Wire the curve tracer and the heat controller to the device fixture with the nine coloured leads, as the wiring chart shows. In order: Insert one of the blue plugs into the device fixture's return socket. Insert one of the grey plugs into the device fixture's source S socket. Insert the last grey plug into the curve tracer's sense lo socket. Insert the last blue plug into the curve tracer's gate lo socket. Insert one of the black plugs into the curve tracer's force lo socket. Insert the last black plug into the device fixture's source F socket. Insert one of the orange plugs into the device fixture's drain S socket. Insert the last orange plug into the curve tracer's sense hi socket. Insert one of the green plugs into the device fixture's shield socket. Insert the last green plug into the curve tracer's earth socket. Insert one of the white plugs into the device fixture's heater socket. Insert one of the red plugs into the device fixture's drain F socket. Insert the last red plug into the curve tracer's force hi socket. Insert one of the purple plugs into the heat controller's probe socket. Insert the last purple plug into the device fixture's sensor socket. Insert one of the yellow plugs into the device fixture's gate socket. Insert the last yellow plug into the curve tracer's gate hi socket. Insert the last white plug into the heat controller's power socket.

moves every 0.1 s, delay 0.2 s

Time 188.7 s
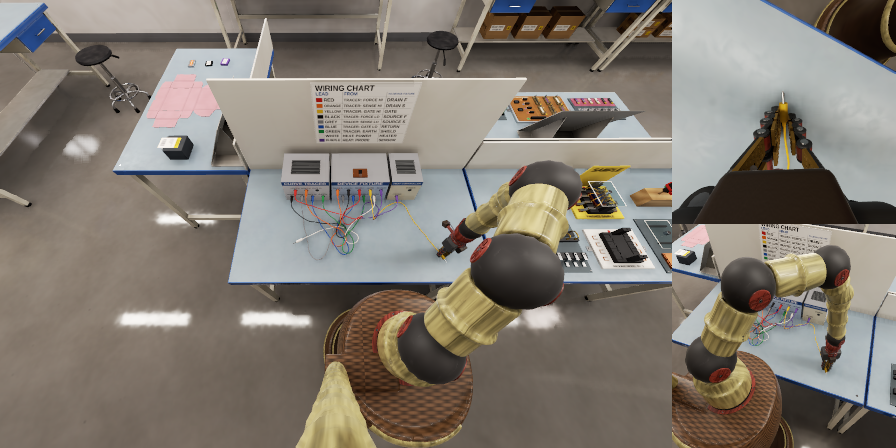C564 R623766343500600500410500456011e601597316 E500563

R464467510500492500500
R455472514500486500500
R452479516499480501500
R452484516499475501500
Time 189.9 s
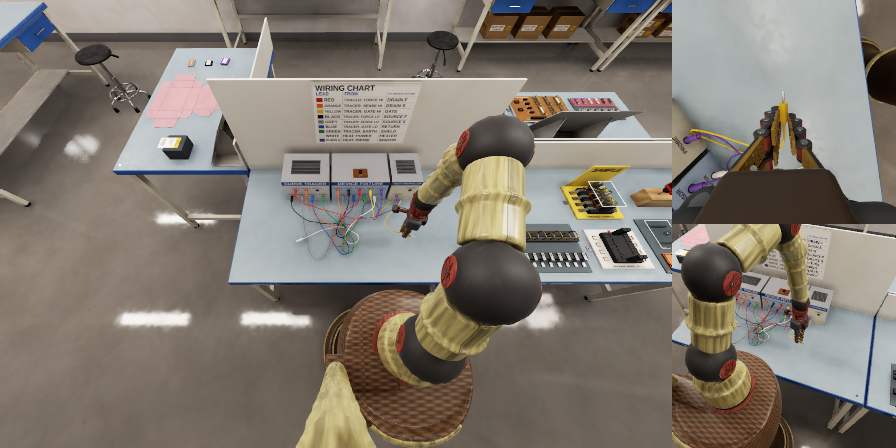C564 R571741360501600500479500402011e560575322 E500563

R451492516500471501500
R450495516500471501500
R450497516500470501500
R450498516500470501500
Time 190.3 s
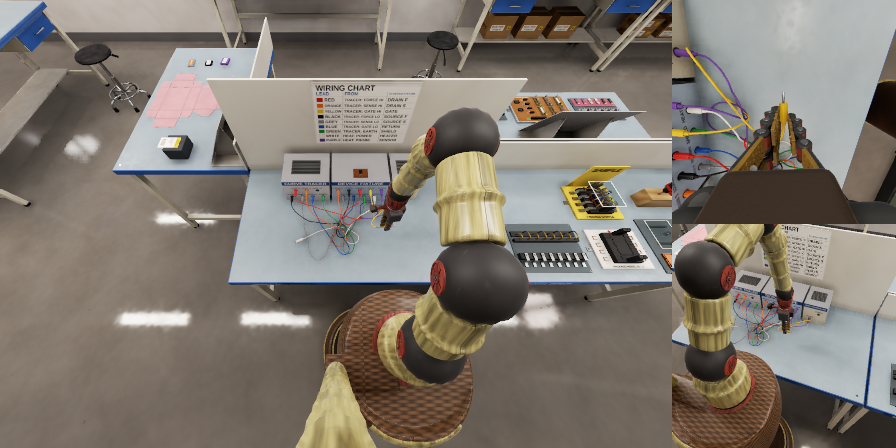C564 R550738367501600500522500403011e547574323 E500563

R451498516500471501500
R451498515500471501500
R451498515500470501500
R450498515500470501500
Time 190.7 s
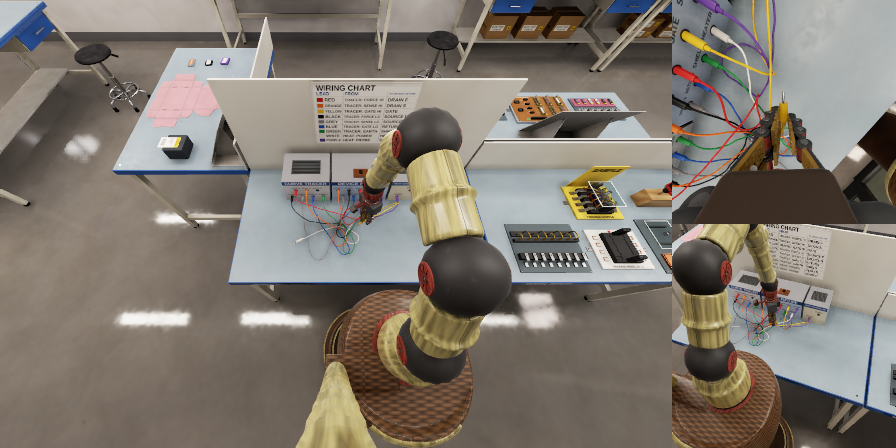C564 R529738374502600500562499421011e534577325 E500563

R451499514500471501500
R451498515501471502500
R451498515500471502500
R451498515500473501500
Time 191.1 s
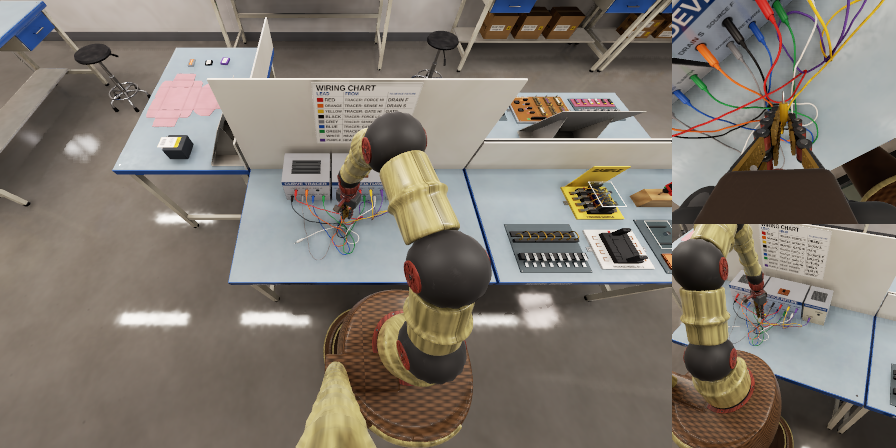C564 R508738381502600500590499455011e522580326 E500563

R451499516500476501500
R452501519501482501500
R457504522501488501500
R474511527501494501500
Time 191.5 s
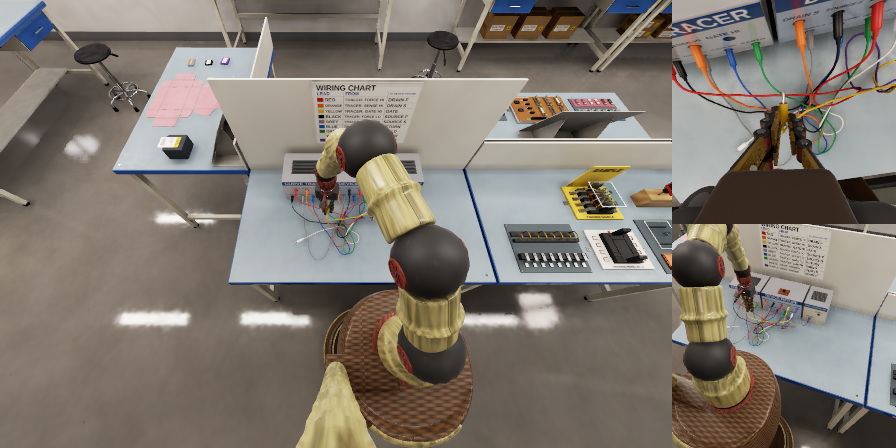C564 R486738388501600500600499492011e510587328 E500563

R493517530
R503514526
R503505518501500501500
R502499508
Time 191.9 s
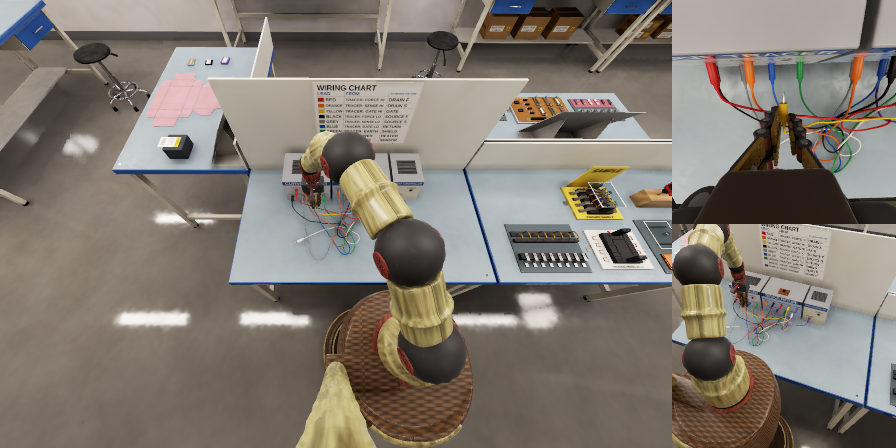C564 R477744400501600500600499501011e508599334 E500563

hold
R501498498
hold
hold
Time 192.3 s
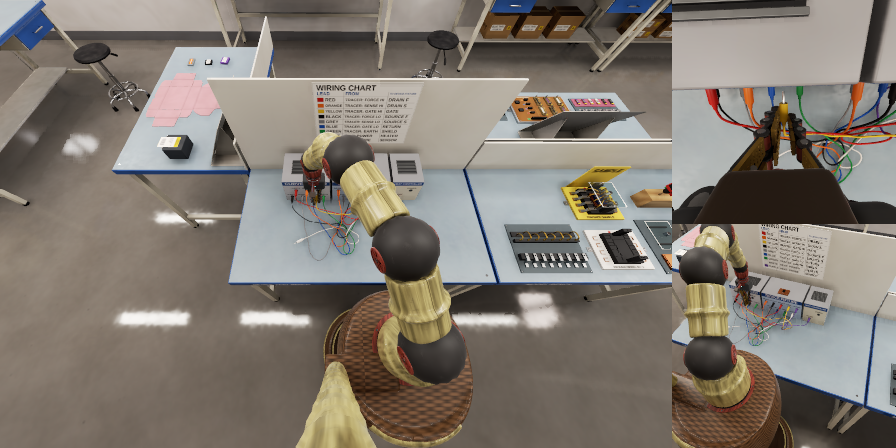C564 R477745403500600501600500501011e507600335 E500563

hold
R503498499
R503498499
R503498499
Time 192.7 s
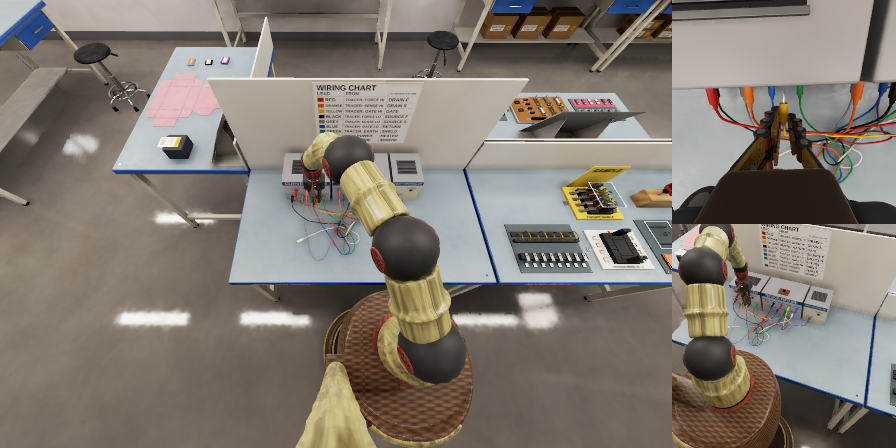C564 R477745403500600501600500501011e507600335 E500563

hold
hold
hold
R501497503500499500500
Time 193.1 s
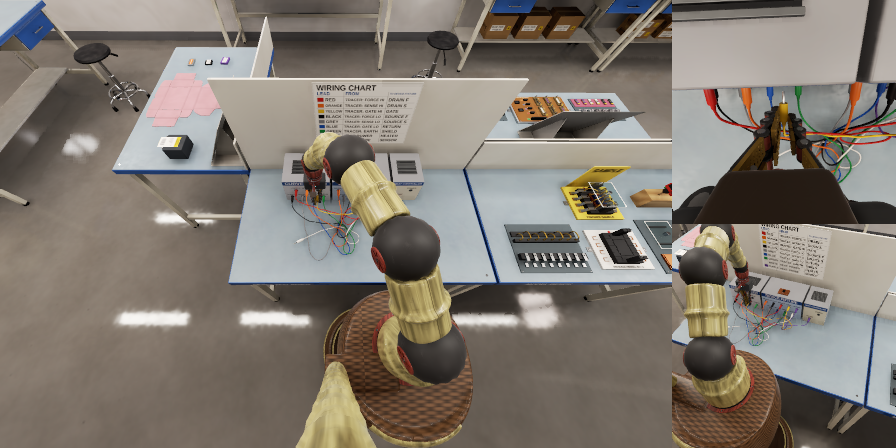C564 R477745404500600501600500501011e508600335 E500563

R502496507500498500500
R502497508
R501498507
R501497507
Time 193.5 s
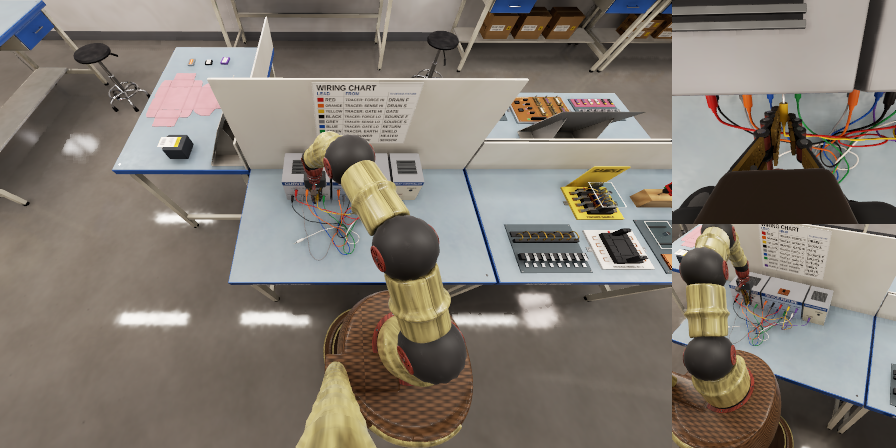C564 R478745406500600500600500502011e508601336 E500563

R501497506
hold
hold
hold
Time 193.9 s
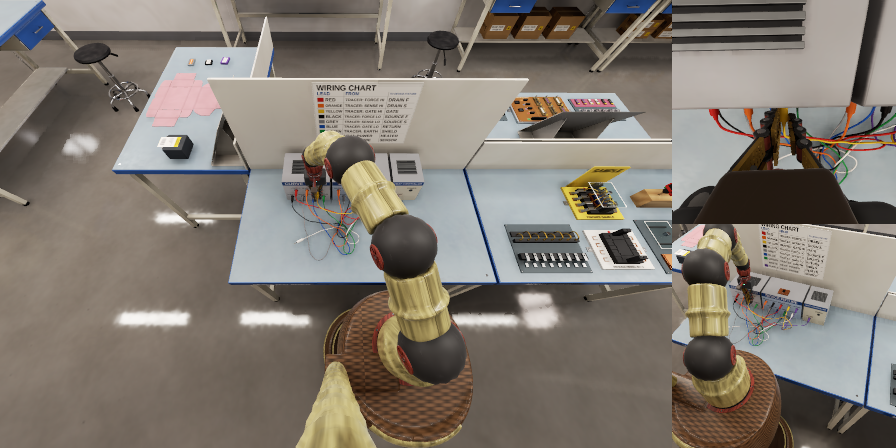C564 R478745409500600500600500502011e508603338 E500563

hold
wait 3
R500497506
R500496511
R500494515
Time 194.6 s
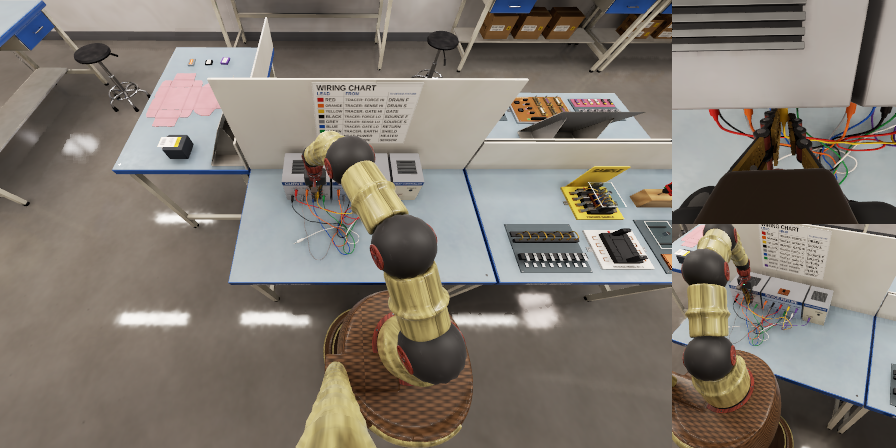C564 R478745409500600500600500502011e508603338 E500563

R500493514
R500496508
R500499499
R500499498
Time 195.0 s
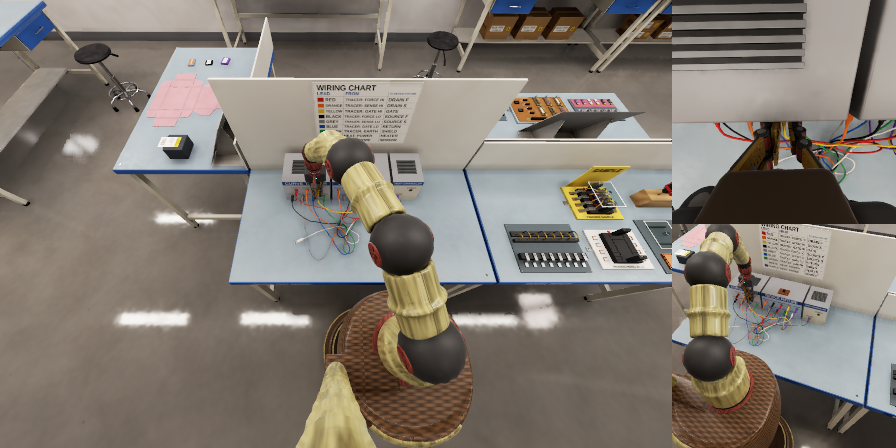C564 R478744412501600499600499502011e508606340 E500563

hold
hold
R500498498500500500515
hold
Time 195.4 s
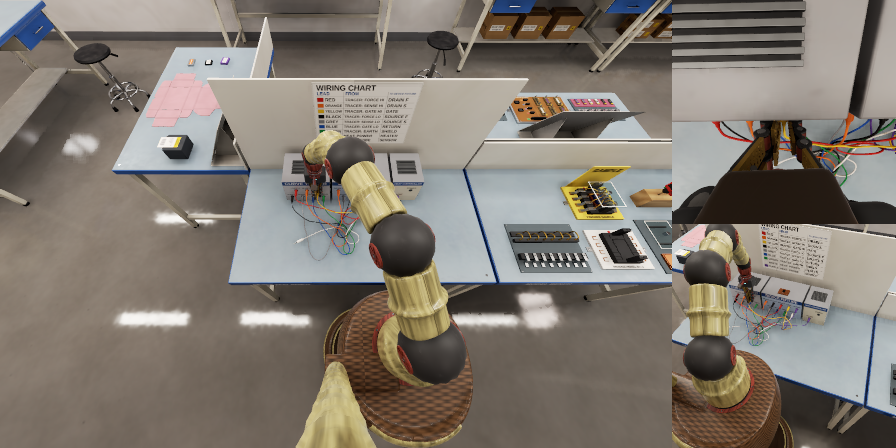C564 R478745412500600501600500502011e508605339 E500563

hold
hold
hold
hold
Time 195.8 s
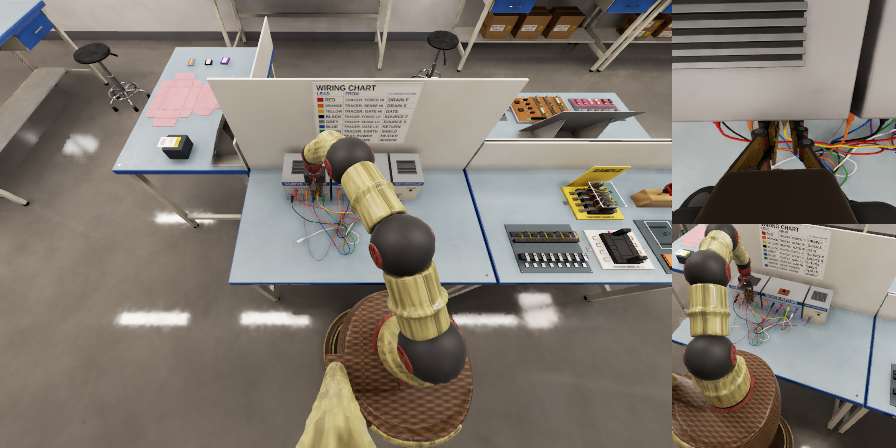C564 R477745411500600500600500502023e508604338 E500563

R502493496
R502484492
R500477482501497500500
R497476468500494500500
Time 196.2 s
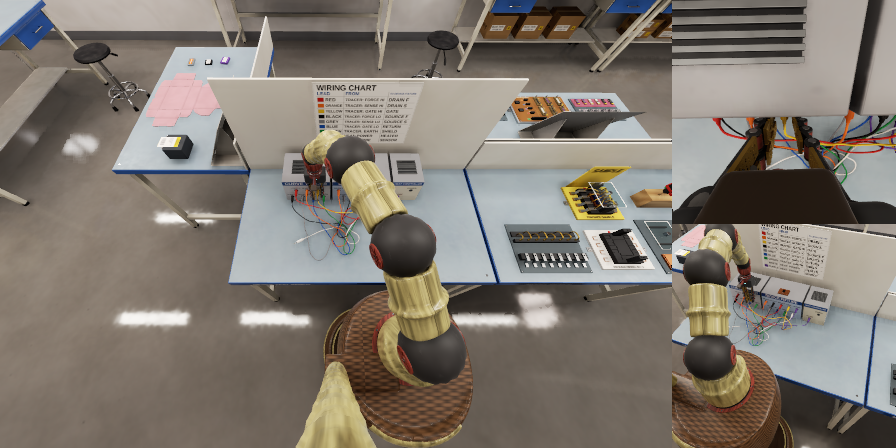C564 R478742409500600501600500502026e509601337 E500563

R494484461500485500500
R492494465500472500500
R490503469499463500500
R489506473499460500500
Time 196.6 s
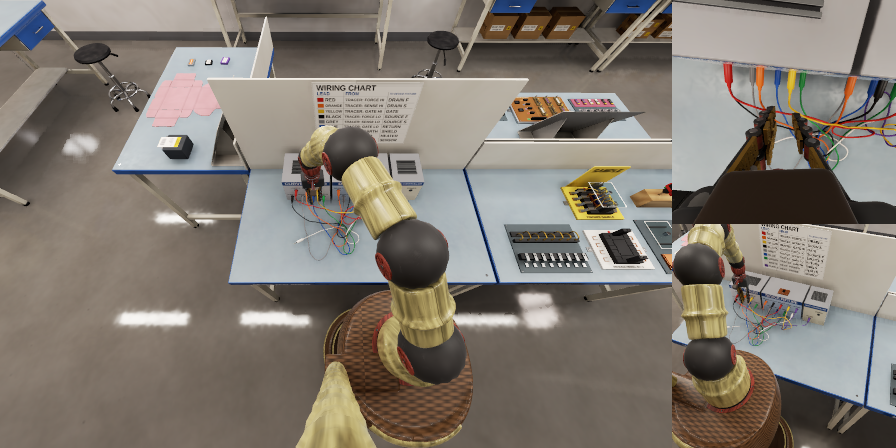C564 R475736396500600502597500526026e507590330 E500563

R488505474499460500500
R489503472499461499500
R489502471500461499500
R488500472500460500500
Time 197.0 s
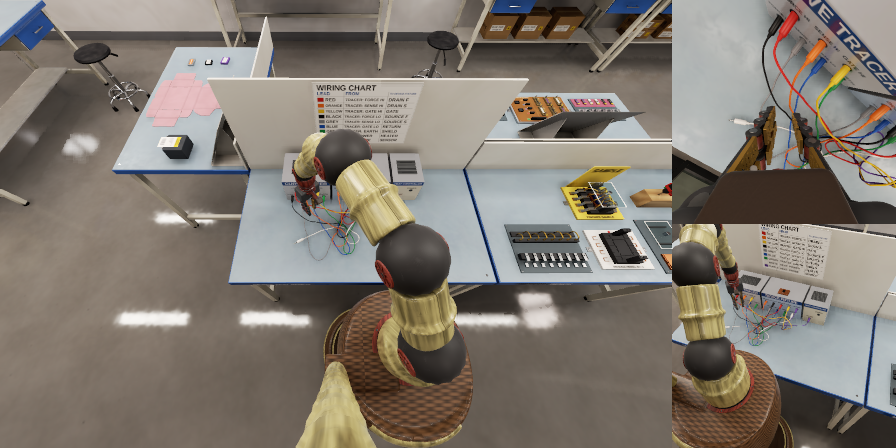C564 R470739384500600500565500576026e503588325 E500563

R489500471500460500500
R489500473500460500500
R489502473499461500500
R489506475499461500500
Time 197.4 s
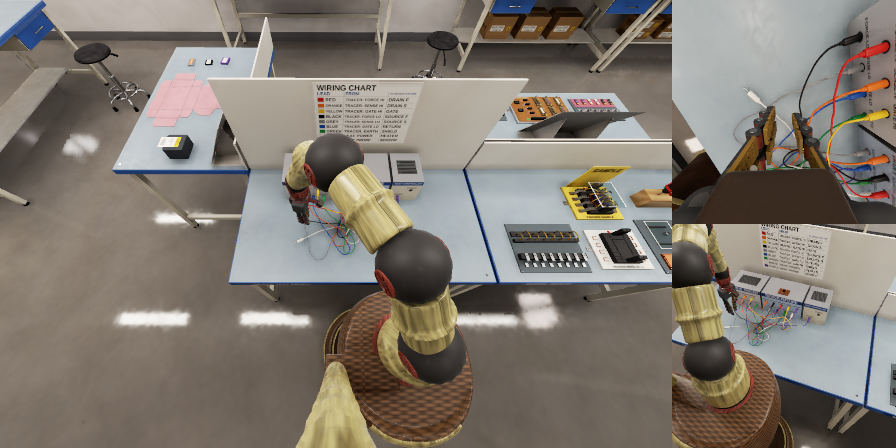C564 R464740373500600501511499599026e499585320 E500563

R491514479500464500500
R495521485500471500500
R496521489500481501500
R497515490500491501500
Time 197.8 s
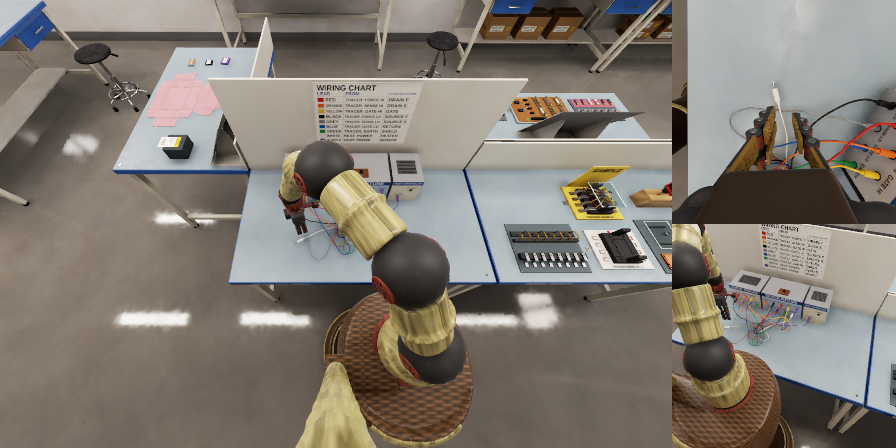C564 R460746365501600500459500591026e494589318 E500563

R498508492
hold
hold
hold
